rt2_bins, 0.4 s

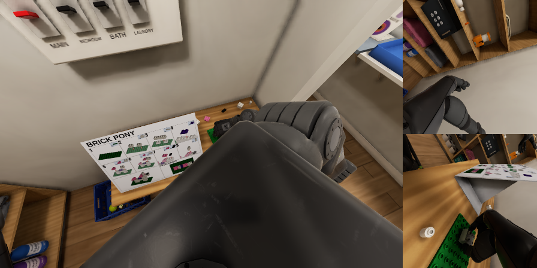R 228 -364 767, 35 -15 -92, 39 92 0, 15, tips 13 26 123, 15 66 125, 7 45 63, -10 43 56, -22 42 51. L 532 358 1128, 97 -21 14, -25 -88 40, 96, tips 15 12 123, 21 -106 124, 4 -106 125, -13 -107 122, -28 -104 102. Base. Head -44 62. Camera 35 -43 1437, 34 -33 -88, -69 -72 0

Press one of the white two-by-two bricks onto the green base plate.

0 128 128 126 128 128 128 255 128 128 128 128 128 128 128 128 128 128 128 128 128 128 128 128 128 128 128 128 128 0 128 128 128 128 128 128 128 128 128 128 128 128 128 128 128 128 128 128 128 128
